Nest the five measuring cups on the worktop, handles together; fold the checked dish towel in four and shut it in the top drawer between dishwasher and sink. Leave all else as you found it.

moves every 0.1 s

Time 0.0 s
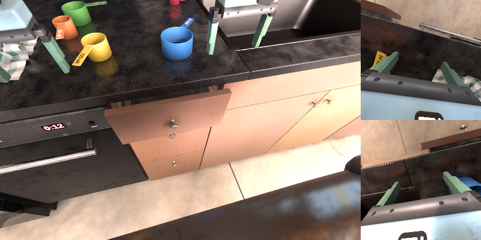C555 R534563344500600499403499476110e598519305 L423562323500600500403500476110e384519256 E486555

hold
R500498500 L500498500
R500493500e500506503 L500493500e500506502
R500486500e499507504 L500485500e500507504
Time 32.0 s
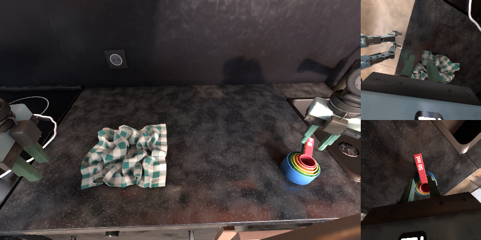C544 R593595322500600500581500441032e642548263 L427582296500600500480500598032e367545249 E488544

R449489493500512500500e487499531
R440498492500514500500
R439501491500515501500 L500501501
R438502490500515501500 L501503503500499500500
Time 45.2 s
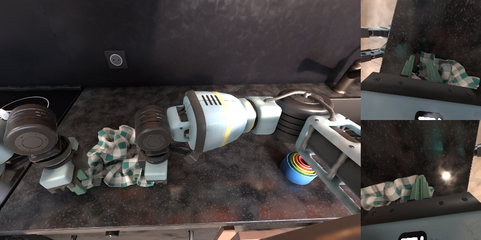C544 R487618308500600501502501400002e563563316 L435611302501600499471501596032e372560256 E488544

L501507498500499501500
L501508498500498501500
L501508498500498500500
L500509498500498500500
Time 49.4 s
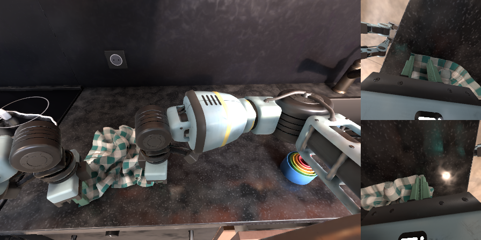C544 R487618308500600501502501400002e563563316 L436617297500600500462500593032e372564254 E488544

L500505499
hold
hold
L500505500500500500493
L500504500
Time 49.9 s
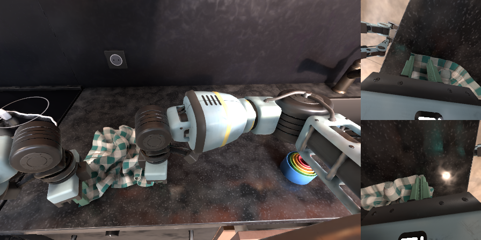C544 R487619309500600501502501400002e563563316 L436617297500600500462500593030e372564254 E488544

L500503500
L500503500499500500493
hold
L500503500500500500493
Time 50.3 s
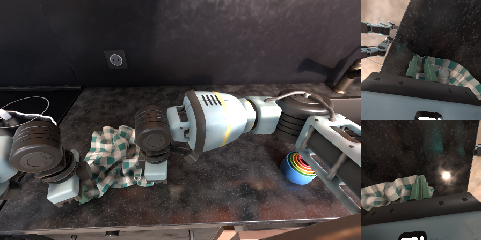C544 R487618308500600501502501400002e563563316 L436617297500600500462500592018e372564254 E488544

hold
L500503500500500500496
hold
L499503500500500500497
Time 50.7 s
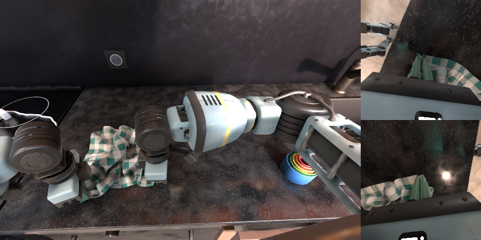C544 R487618308500600501502501400002e563563316 L436617297500600500462500592005e372564254 E488544

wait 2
L500504500
hold
L500504500499500500504
hold
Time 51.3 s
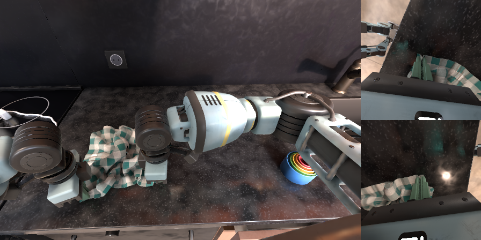C544 R487619309500600501502501400002e563563316 L436617297500600500462500592003e372564254 E488544

hold
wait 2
R501495500 L499495500
R502485499 L498486500500501500500
R505475498 L495475502501504500500
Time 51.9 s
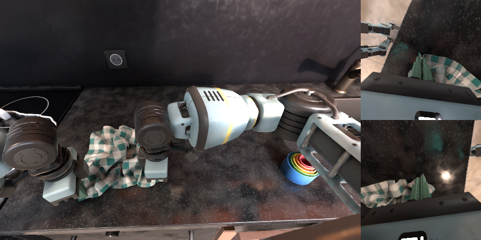C544 R488614308500600501502501400002e564562316 L436613296500600500463500593003e372563254 E488544

R510470496 L490470502501507500500
R518464493501499500500 L482464504501511500500
R524461492502499500500 L476461505502515500500
R527458491502500500500 L474458506503516501500
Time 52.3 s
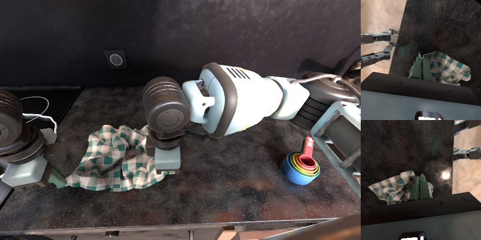C544 R496598305499600503503503400002e570554317 L428597298500600503480497598003e368556250 E488544

R526457492502500500500e521473499 L474457505503515501500
R525455494502500499500e521463497 L475455504502512501500
R523454496502500499500e521458494 L476455503503509501500
R521453498503500500500e520461492 L478453502504505501500
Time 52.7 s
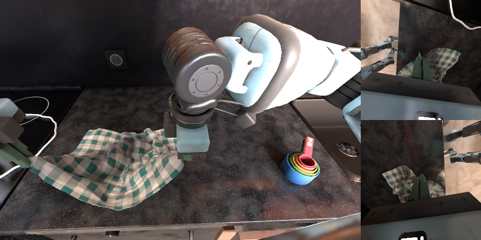C544 R507579303499600507503507400002e579540315 L417578300500600508497492600003e365548245 E488544

R520453499504500500500e520459489 L480454501503502500500e497481492
R518453500504500499500e518459487 L483454500503501500500e498474491
R516455500503500500500e516458483 L484455500504500501500e498470488
R512461499503500500500e513467485 L487461499504500501500e500474491
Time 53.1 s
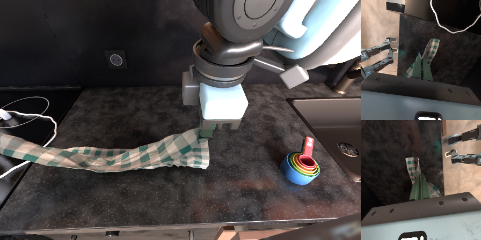C544 R514559303499599512503512401002e587522309 L410558300499599513498487599003e364537241 E488544

R509467498e508476488 L491466498e500479492
R507470498502500500500e506476487 L494470497502500500500e501481493
R505471497502500500500e505475486 L495471497502500500500e502481493
R504475496502500500500e502481489 L496475496502500500500e502482493
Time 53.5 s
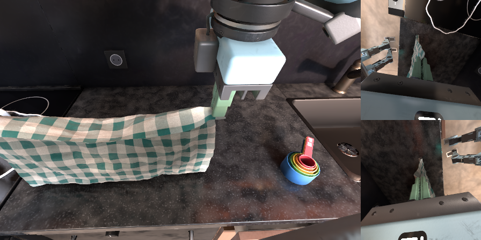C544 R517546301499599515503515401002e591511303 L407545298500599516498484599003e364528237 E488544

R503479497502500499500 L497479496e502484493
R502488499 L498488498
R500497500
hold
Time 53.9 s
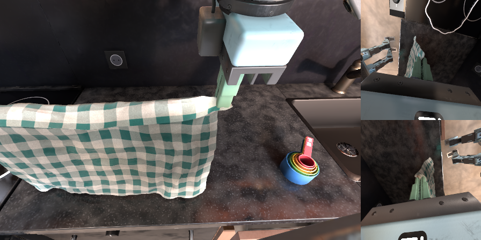C544 R517542301500599517503517401002e590508302 L406541298500599517498483599003e365525236 E488544

hold
hold
hold
hold
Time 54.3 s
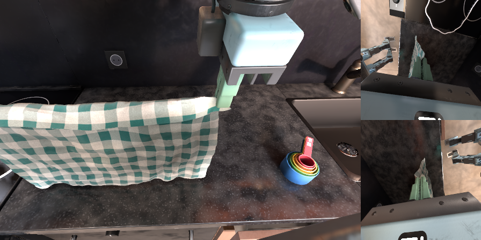C544 R517542301500599517503517401002e590508302 L406541298500599517498483599003e365525236 E488544

hold
hold
hold
hold
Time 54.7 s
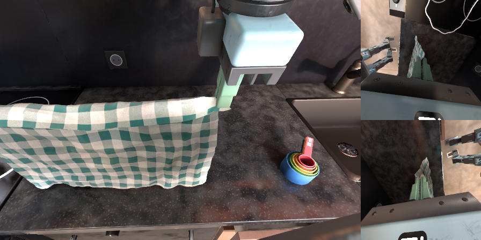C544 R517542301500599517503517401002e590508302 L406541298500599517498483599003e365525236 E488544

hold
hold
hold
hold
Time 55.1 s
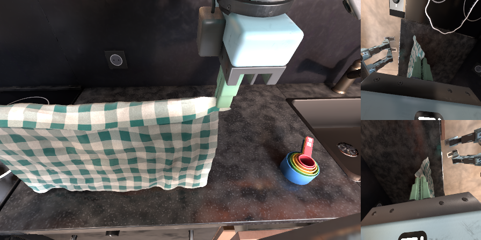C544 R517542301500599517503517401002e590508302 L406541298500599517498483599003e365525236 E488544

hold
hold
hold
hold
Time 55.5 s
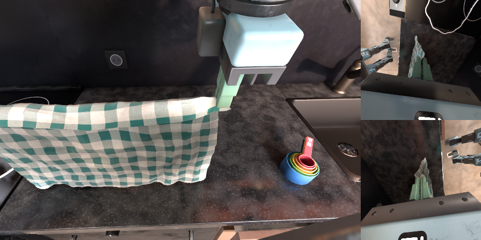C544 R517542301500599517503517401002e590508302 L406541298500599517498483599003e365525236 E488544

hold
hold
hold
hold
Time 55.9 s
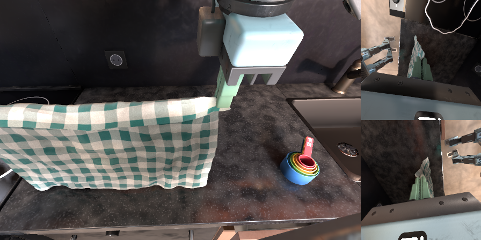C544 R517542301500599517503517401002e590508302 L406541298500599517498483599003e365525236 E488544

hold
hold
hold
hold
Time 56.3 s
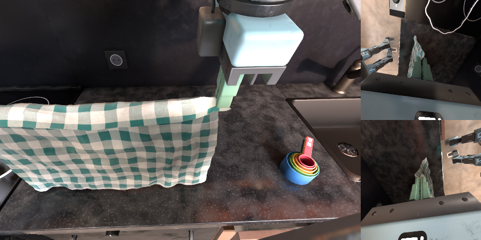C544 R517542301500599517503517401002e590508302 L406541298500599517498483599003e365525236 E488544

hold
hold
hold
hold
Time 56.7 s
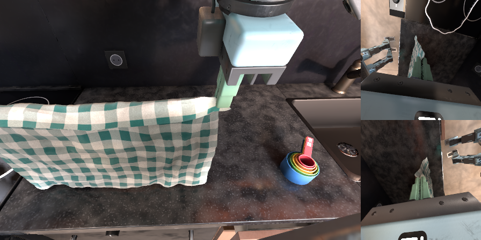C544 R517542301500599517503517401002e590508302 L406541298500599517498483599003e365525236 E488544

hold
R500504507e503499498 L500504507
R500509515499500500500e505500498 L499509515
R500515525498500501500e505506501 L499516525498500500500
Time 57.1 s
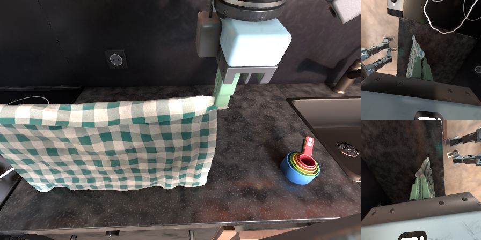C544 R517544305500599516503516401002e591508301 L406543302500599516498484599003e365525238 E488544

R499520533498500501500 L499520532
R499526538498500500500 L499527537498500500500
R499528539498500500500 L498528539497499500500e511504524
R499530539497500500500 L498531538497500500500
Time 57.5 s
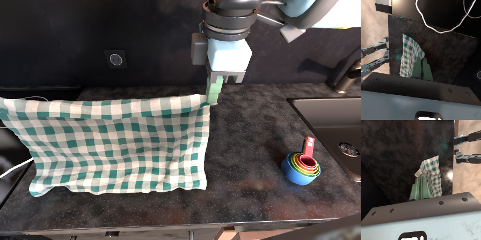C544 R517555320499599511503511401002e592515305 L406554317500599511497489599003e369527247 E488544

R499532538497500500500 L498533537497500501500
R499534536497500500500 L498535536497500501500
R498535534497500500500e495519508 L499535535497500500500
R498536534497500500500e492518508 L499535534497500500500
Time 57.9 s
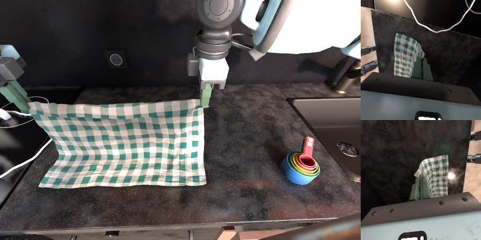C544 R516571336499600506503506400002e589525310 L405570333500600506497494600003e376532259 E488544

R498535534497500500500e490518508 L499535533497500500500
R499535531497500500500e490519508 L498536531497500500500
R499528528497500500500 L499529529498500500500
R499522522 L499522521498500500500
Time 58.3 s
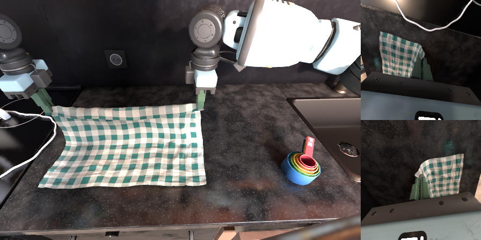C544 R516584349500600500503500400002e585532312 L405583346500600501497499600003e385537270 E488544

R500516516499500500500 L499515515
R500508507 L500507508
L500503502
hold
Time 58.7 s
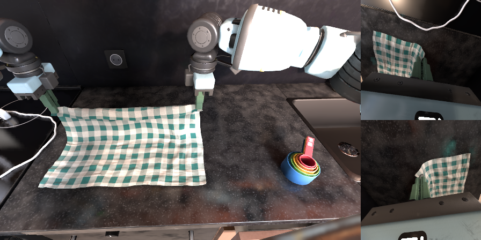C544 R516587352499600500503500400002e583535314 L405586349500600501497499600003e389539273 E488544

L500500499499500500500
hold
hold
hold
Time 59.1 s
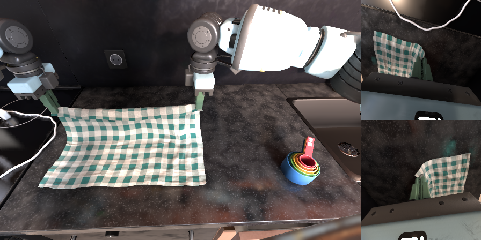C544 R516587352499600500503500400002e583535314 L405586349500600500497500600003e389539274 E488544

hold
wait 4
R499501492 L500501492
R499503482 L500503483
R499505470 L500505471e476500478
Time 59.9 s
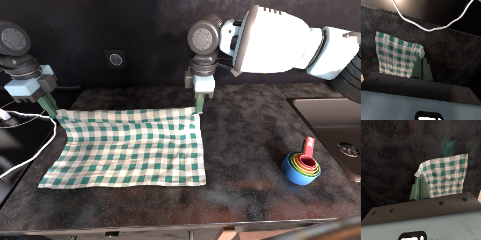C544 R516587348500600500503500400002e584535313 L405587345500600500497499600003e385539271 E488544

R499508461 L501507463e472501472
R499511457 L501511459e472504470
R500516457 L501516459e475507471
R500519460499500500500 L500519462
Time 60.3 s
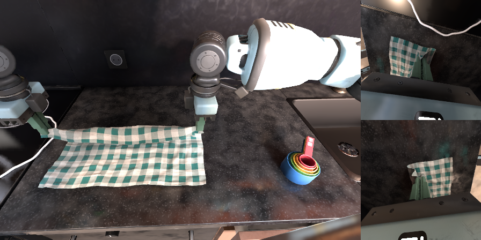C544 R516592331500600501503501400002e590536312 L405591329500600501497499600003e374541259 E488544

R500522463e505506499 L500521464
R500523464e505505499 L500523465
R500523465 L501523467
R500525470 L501525472
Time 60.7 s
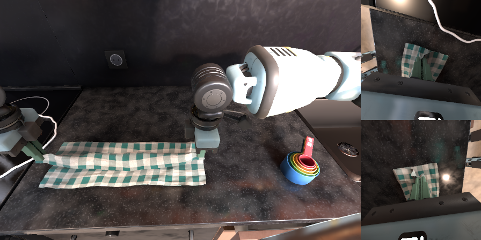C544 R515602315500600500503500400002e591539312 L405601314500600501497499600003e366545248 E488544

R500526477 L500526478
R500525487 L500525488
R500525496 L500525496
R500523501 L500523500
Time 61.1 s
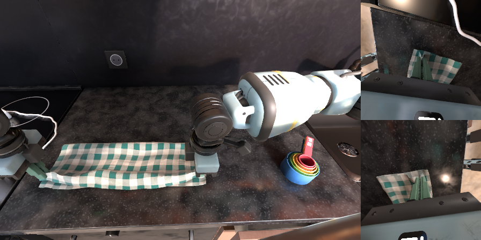C544 R515613309500600500503500400002e591545313 L405612308500600500497500600003e364550243 E488544

R500519502 L500519502
R500511502 L500511501
R500504501500500500532 L500504501500500500532
hold
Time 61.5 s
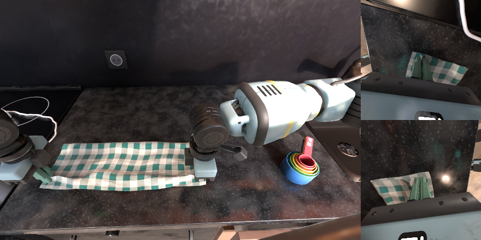C544 R515618309500600500503500400002e590548313 L405617309500600500497500600006e365552244 E488544

L499502500
hold
hold
hold
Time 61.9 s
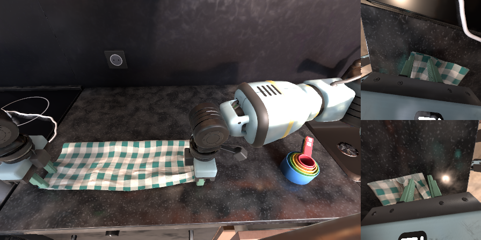C544 R515618309500600500503500400034e590548313 L405617309500600500497500600034e364552244 E488544

hold
hold
R500496501 L500493500
R500490501 L501483500
R501483501500501501500 L505471502500495500500e501487503
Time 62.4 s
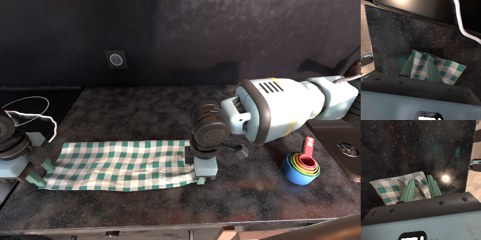C544 R515615309500600500503500400034e591547312 L406612309500600500496500600035e365551244 E488544

R502480500500501502500e507487498 L512467502500489500505e504484507
R504478500501502502500 L522475504500482500500
R506476501501503503505 L530487506500477500508
R511476503502505507500 L533494507500474500500
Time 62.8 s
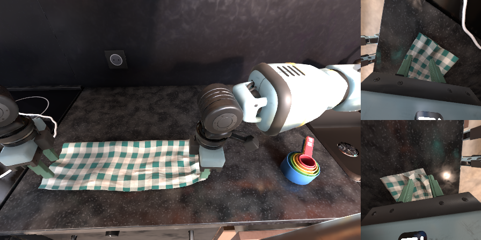C544 R517605309495600501499501400039e595542311 L416603310500600500469500595044e367546249 E488544

R516477504503507510504 L533495507500473500504
R519477505503509512500 L534495506500473500500
R520478504503509513504 L533495506500473500504
R520480505502509514500 L532495506500473500500e517494522
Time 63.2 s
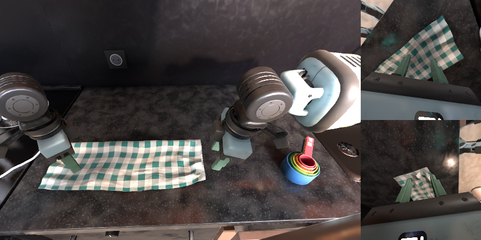C544 R525596311478597508485505401047e611541302 L430601313500600500434500575052e373545259 E488544

R520480505502510514504 L532495506500472500504e518493522
R519481504501509513500 L533495506500472500500e519495522
R517483504501508512500 L533496506500473500505e520497521
R515485504501507510500 L533494507500473499500e521496520
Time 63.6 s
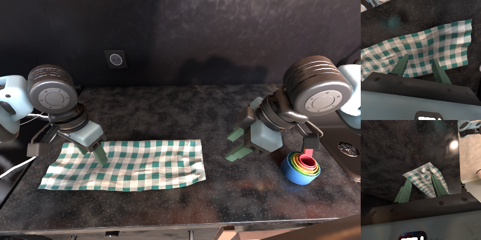C544 R533588313461591514471503404051e627542288 L444599316499600500410499543061e382543268 E488544

R513488503500506509504 L532495506500473499503e522496519
R511490503500504508500 L531496506500474500500e522496518
R508492502500503506500 L528496506500477500500e521496516
R505496501500502503500 L522497504500482500500
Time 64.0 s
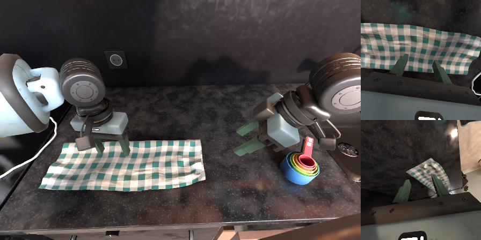C544 R537584314453587517465500406055e634544278 L456597318500600499400500508064e391541276 E488544

L515498503500487500500
L508499501500493500500
hold
L500500500
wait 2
